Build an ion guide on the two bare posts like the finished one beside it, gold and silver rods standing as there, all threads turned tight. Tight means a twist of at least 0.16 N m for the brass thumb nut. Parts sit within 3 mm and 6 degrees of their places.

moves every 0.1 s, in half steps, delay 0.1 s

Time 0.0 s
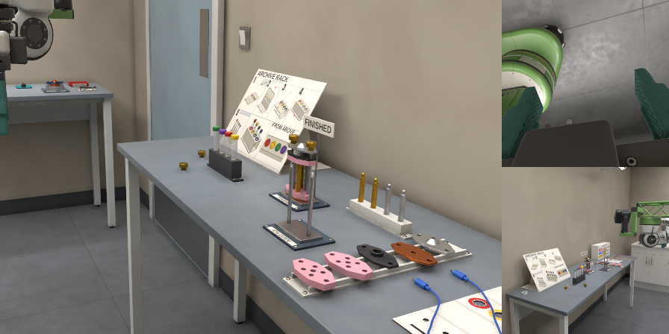C516 R413539437500600500540500408094e333492467

hold
B501497500
B505491500
B510482500
B515472500
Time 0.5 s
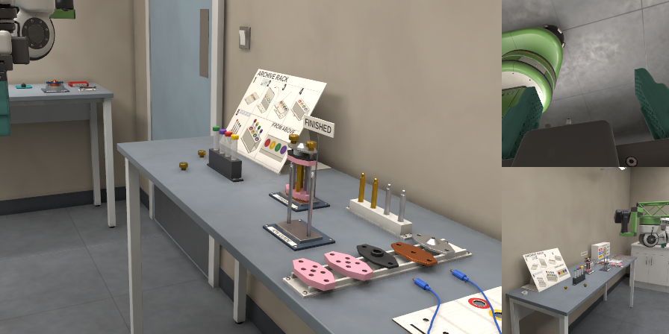C516 R417539435500600500540500408094e337492464

B520464500
B524458500
B527452500
B529447500
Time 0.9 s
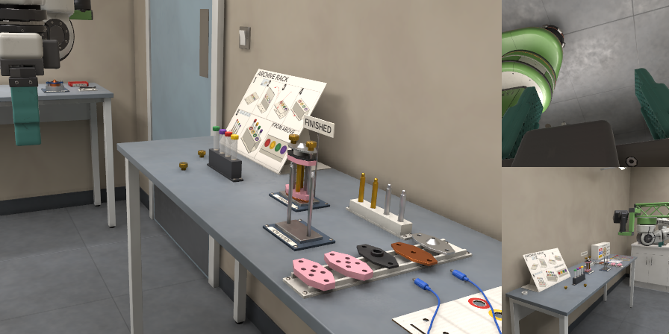C516 R433539422500600500540500408094e353492452

B530444501
B531443501
B532443500
B531444500
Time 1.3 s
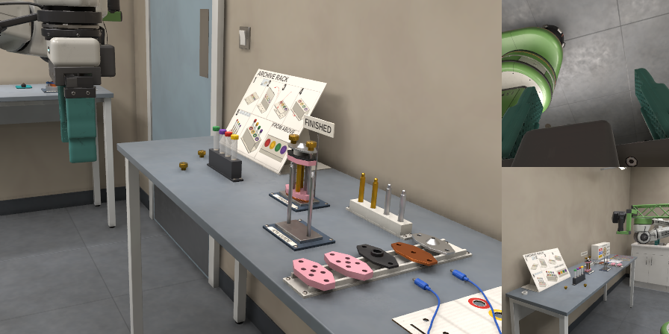C516 R456539404500600500540500408094e376492434

B529447500
B526452500
B523458500
B519464500
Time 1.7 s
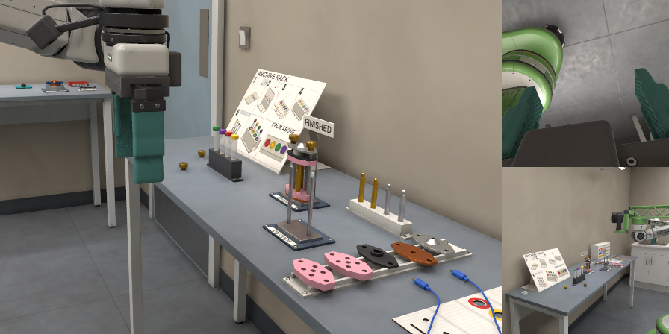C516 R476540389500600500540500409094e396492419

B515472500
B511481500
B505491500
hold
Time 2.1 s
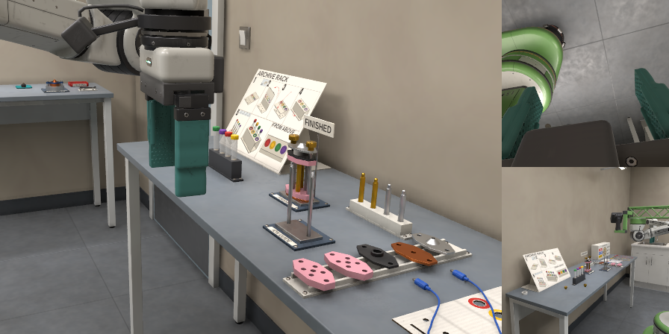C516 R484540383500600500540500409094e404492413

hold
hold
hold
hold
R511502521499506504500
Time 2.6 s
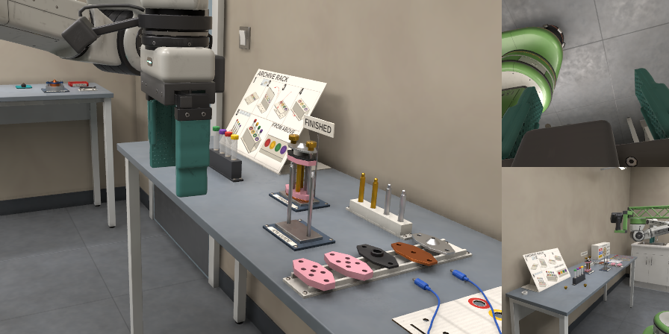C516 R484539383500600500540500408094e404492413

R522506544496512507500
R535508569496520510500
R543510584496524513500e545462489
R549512592497526516500
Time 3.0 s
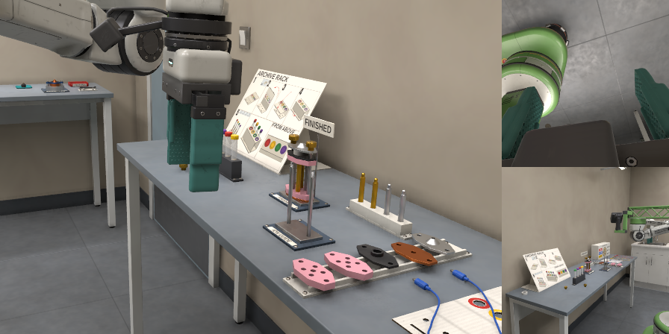C516 R489541394494600498530500405094e410487411

R548512594497528516500
R548510594499528516500
R548510594499526516500
R548510594499526516500e594464491
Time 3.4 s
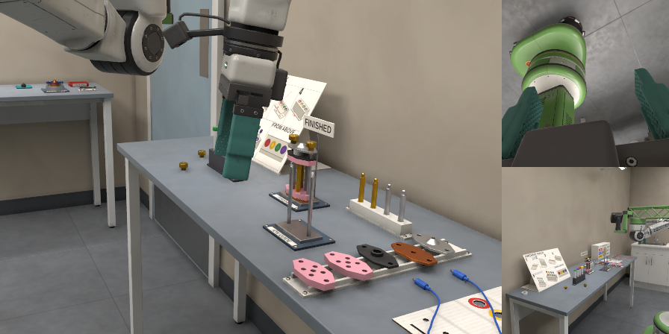C516 R499543414482598498511500401094e426480408

R548512597499528516500e600466496
R548510597502528515500e603496490
R548510597502528515500e603520487
R548510597504528517500e603514496
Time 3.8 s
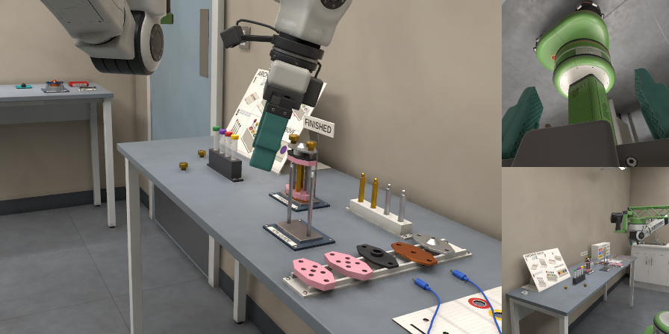C516 R509546434470595502491500400094e448478406

R548512597504526517500e607500510
R549510595505526515500
R548510597506528514500
R549510598506528514500e591536512
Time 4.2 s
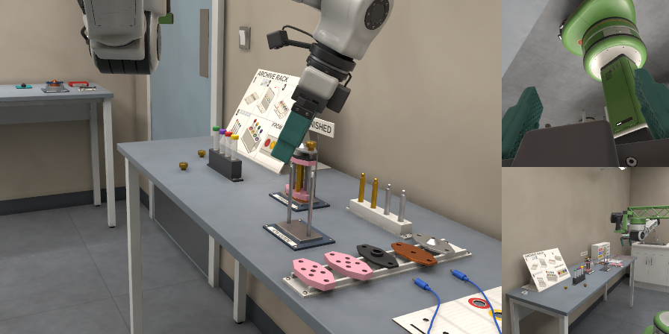C516 R519548454460591511472500404094e470478409

R549510598506528514500e591546515
R549510598506526514500e586532524
R551508596506526514500e582522531
R549508592508526512500e571518532
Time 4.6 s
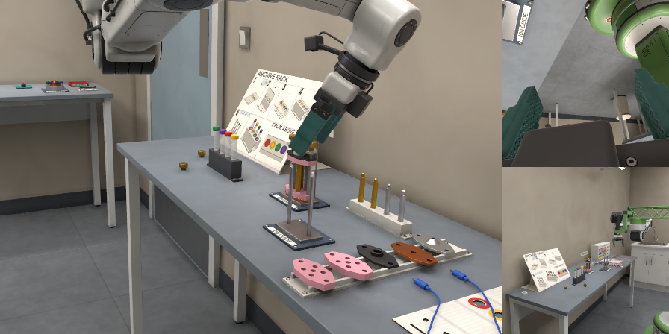C516 R529550475454586523454499411094e489486414

R546508587509524511500e561516531
R535506569509520508500
R527504551506514505500
R516504533504510504500
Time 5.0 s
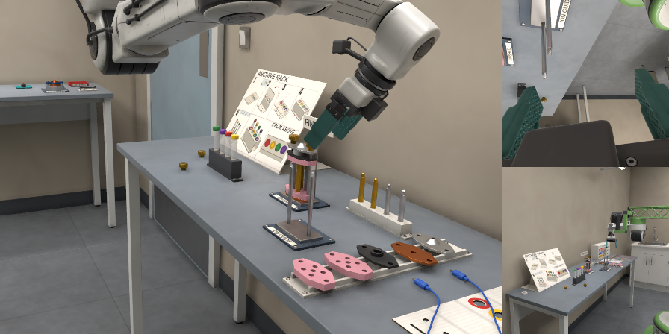C516 R538552492452580536440500420094e500489420

R510502519
hold
R501498501500502500500
hold
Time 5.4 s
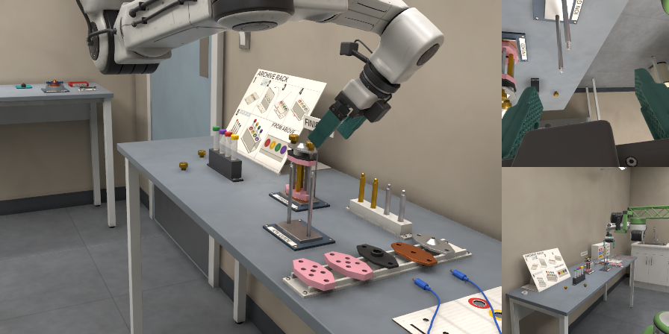C516 R539552496452579538437500422094e501490421

R500500500500500500500
hold
R508508497501502501465
R522520493503506503500
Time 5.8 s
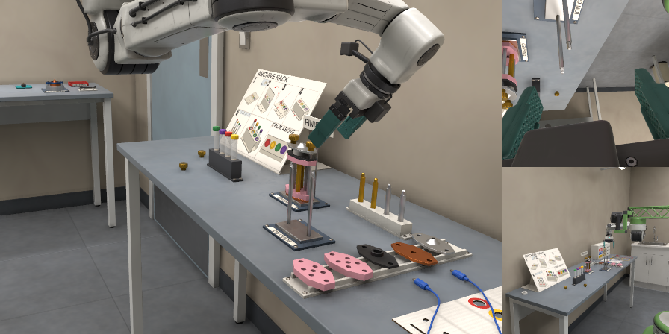C516 R540553495452579539437500423094e502490421

R542538489504510504500
R560552487506514505500
R571562483506516508500
R574564483507518507500
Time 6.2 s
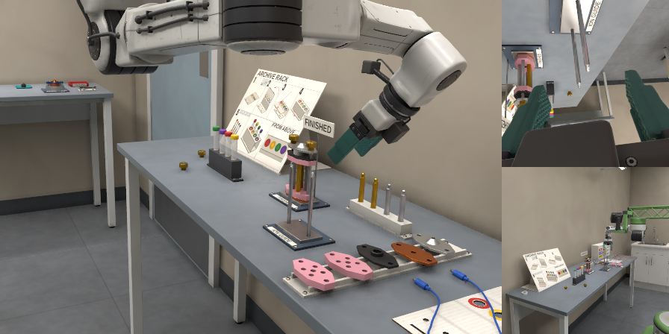C516 R552563493453575546430500429067e507501423

R574564483507518507500e537554528
R576564485507518507500
R577564483507518507500
R575566482509518505500
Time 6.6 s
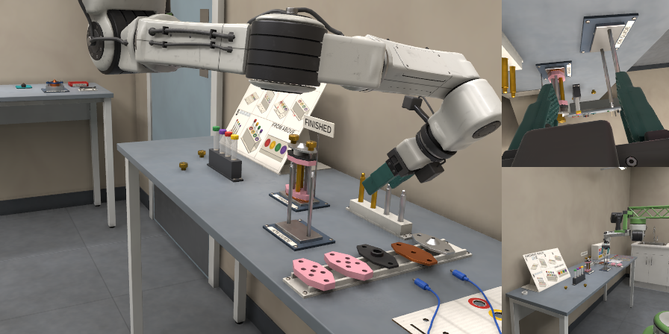C516 R568576489455569557421499439059e515513431

R573564485507518504500
R566562486507516504500
R549554490506512503500
R527548494
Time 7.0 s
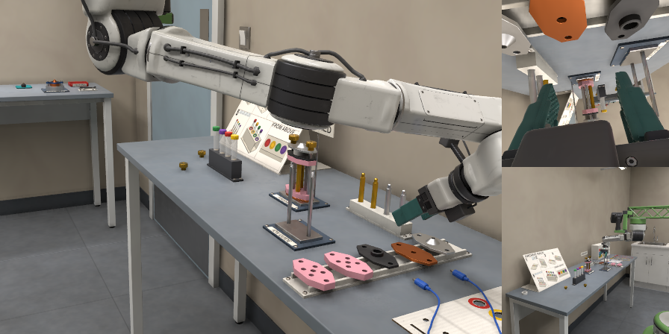C516 R581590486460564565415500448059e523526443

R510536498500502500500
R503522500500502500500
R500510500
hold
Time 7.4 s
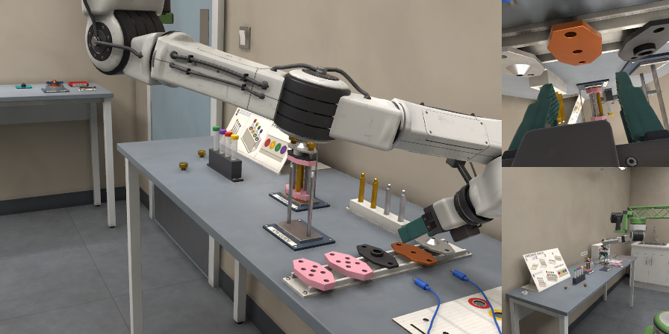C516 R582595486461564566414500449059e524530446

R500500500
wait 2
R503516500
R503532500500502500500e508512518
R501536501
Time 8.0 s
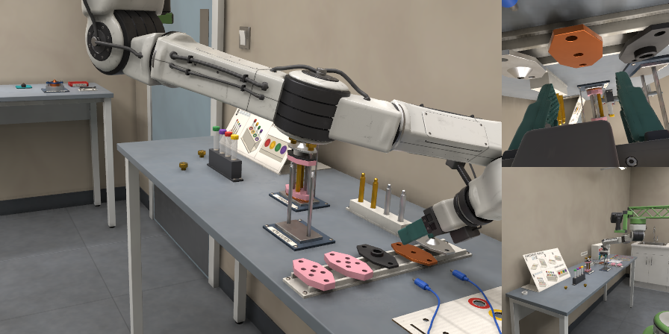C516 R583598486461564566414500449059e525531448

R500530500500500500460
R501522501500500500460
R500512500500500500460
R500502500499500499460
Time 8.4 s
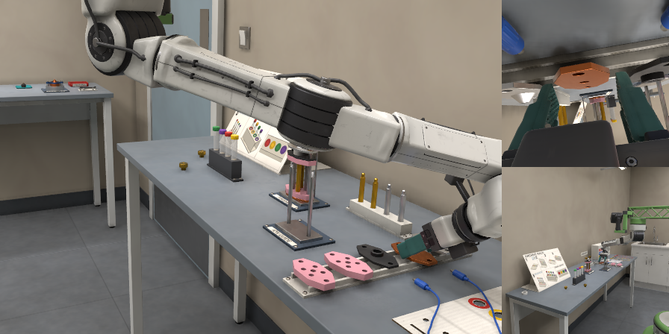C516 R583603486461564566414500450052e526534451

R500500500499500499460
R500500500500500500490
R500500500500500500490
R500500500500500500490
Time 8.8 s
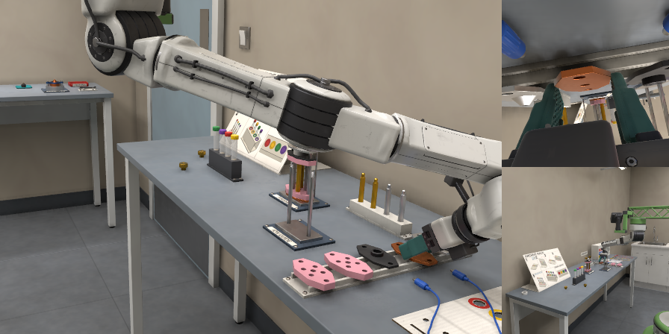C516 R583603486461564566414500450050e526534451

hold
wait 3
R497474500
R496444502
R485412508
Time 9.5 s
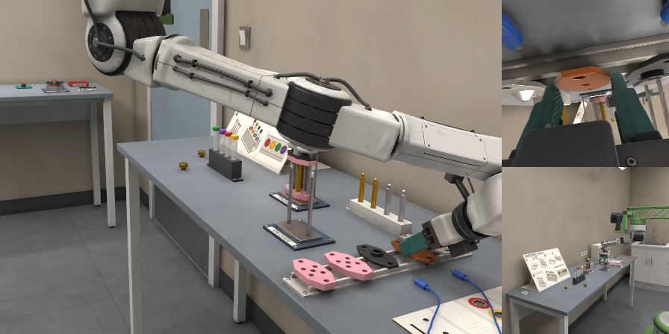C516 R583598486461565566414500450050e525531447

R471400517e464436430
R448404528501502499500e455432422
R428420538e443438422
R413436546501502501500e441450431
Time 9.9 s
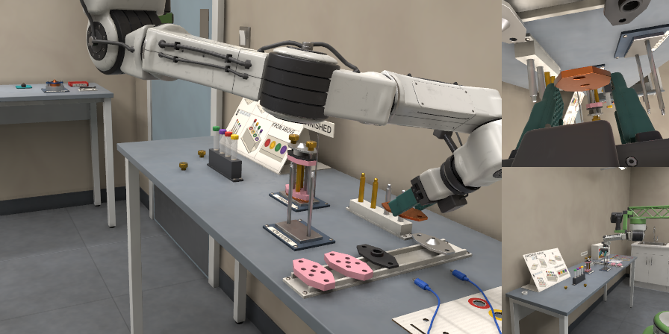C516 R573580492463565566413501450050e515518431

R408444549e444456442
R405450549501502501500e448458450
R406450550e448456459
R406450550501502501500e454454467
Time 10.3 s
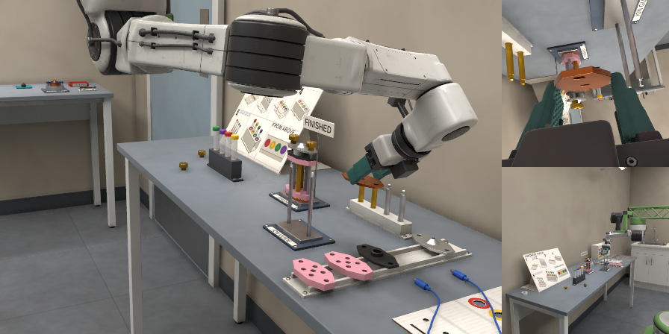C516 R553569502463565567412500452050e504508420

R408452549501502501500e459454474
R409462550
R415474547501502501500
R442506531
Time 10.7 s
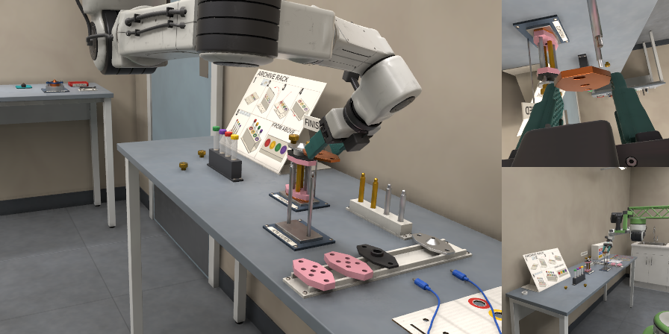C516 R534561512464565567412500453050e496499416

R473532516
R492534506
R496522502
R500510500
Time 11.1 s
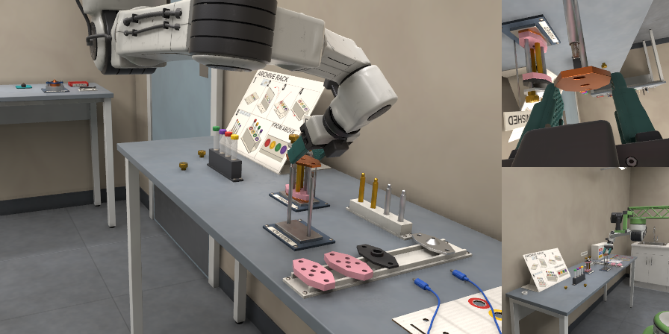C516 R530567514464564568412499453050e496502415

hold
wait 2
R500500500
R500504500
R499508501
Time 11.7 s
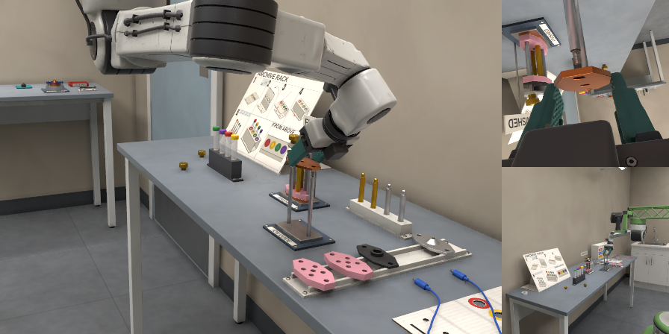C516 R530568514464564568412500453050e496503415

R499510501
R499510499
R499510499
R500510500e501498501
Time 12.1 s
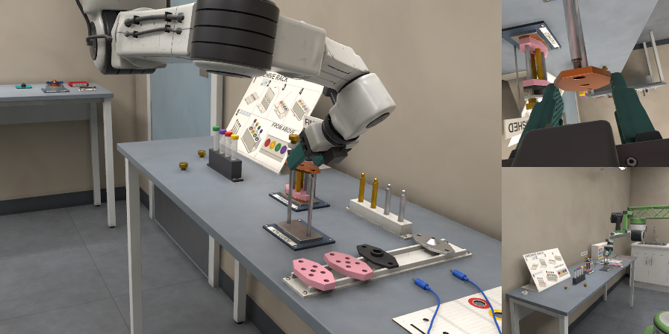C516 R530570514464564568412500453050e497504415

R500510500
R500510500
R500506500
R500498500
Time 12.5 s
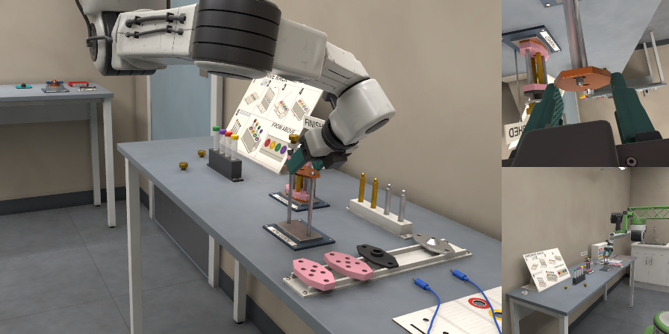C516 R530572514464564568412500453050e497504416

hold
hold
hold
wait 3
R500498500501498499500
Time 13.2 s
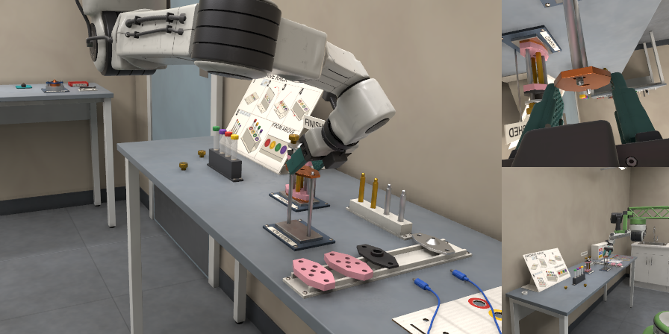C516 R530572514464564568412500453050e497504416

R500496500
hold
R500500500
R499506501
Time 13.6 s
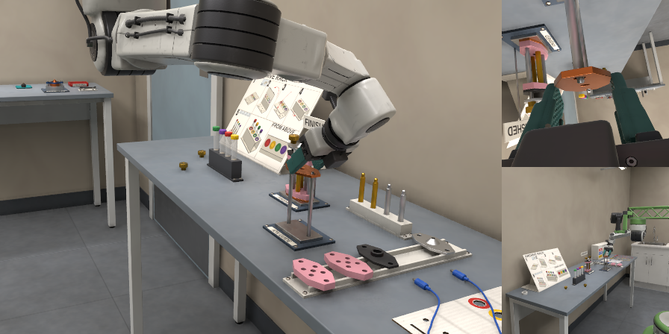C516 R530572514464564568412500452050e497504416

R499508501
R499506499
hold
R500500500
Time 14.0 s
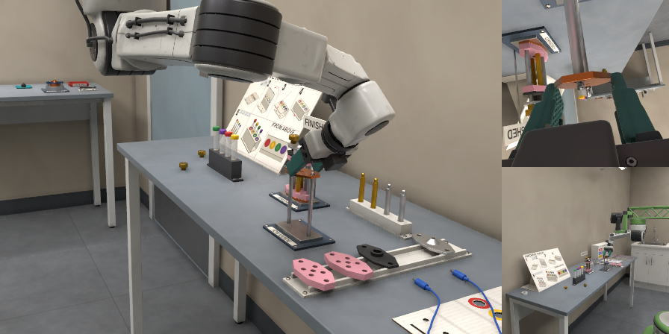C516 R530573514464564568412500453050e497505415

hold
hold
R500520500
R500542500
R500556500
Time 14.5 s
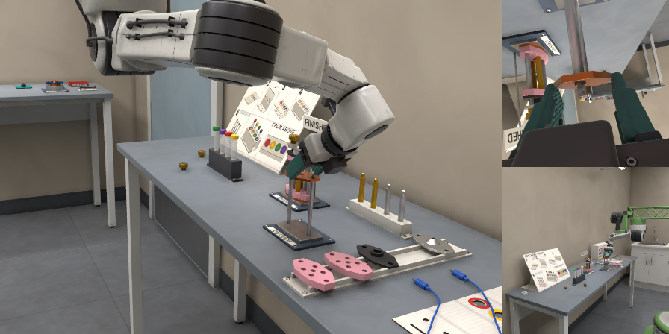C516 R530578514464564568412500452050e498508416

R500558500
R500560500
R500560500e510528507
R500560500
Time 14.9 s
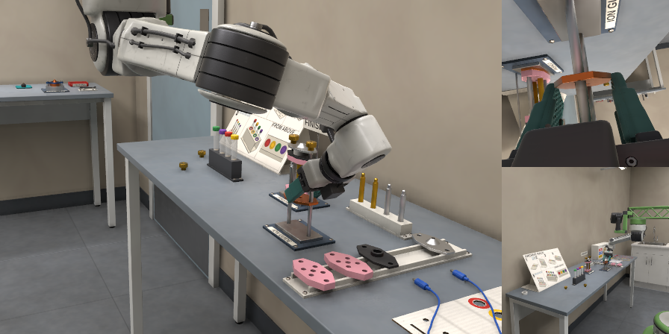C516 R530591514464564568412500452050e500516417

R500558500
R500548500
R500538500
R500524500
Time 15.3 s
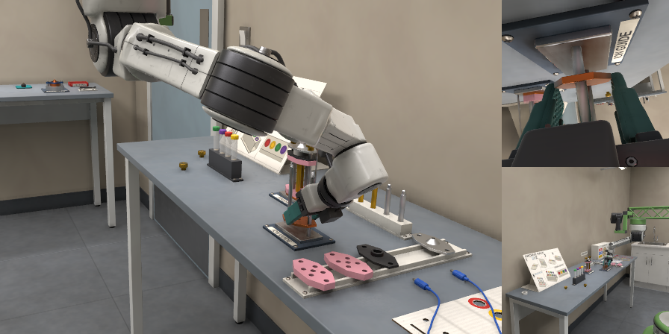C516 R530601514464564568412500452050e501522419

R500516500
R500508500
hold
hold
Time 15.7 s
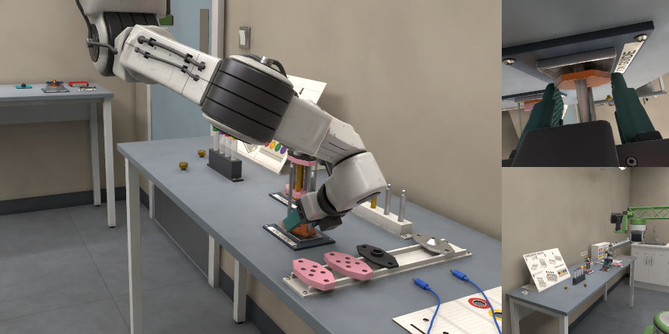C516 R530604514464564568412500452050e501524419

hold
R500500500499500499510
hold
hold
hold
